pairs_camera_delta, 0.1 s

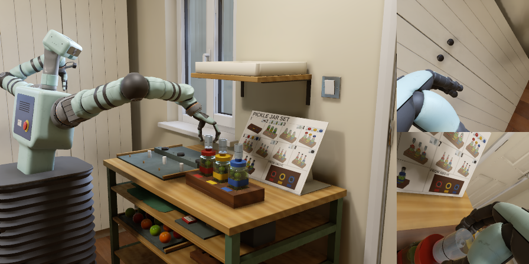R 39 29 1577, 1 98 19, 95 5 -32, 41, tips 13 12 104, 20 66 106, 5 66 105. L -724 -236 2161, 1 98 19, 26 18 -95, 81, tips 13 10 103, 18 -89 104, 3 -90 105. Base. Camera 525, -1 -98 -19

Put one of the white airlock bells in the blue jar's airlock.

R: position x=-1 y=-33 z=-5 rotation rx=+0.3 ry=-0.1 rz=+0.4 grip=-19 thumb thumb_x=+1 thumb_y=+17 thumb_z=-3 index index_x=-1 index_y=-8 index_z=-1 middle middle_x=+0 middle_y=-8 middle_z=-2 | L: position x=+0 y=+0 z=+0 | base forward=+0 left=+0 turn_left=+0.0
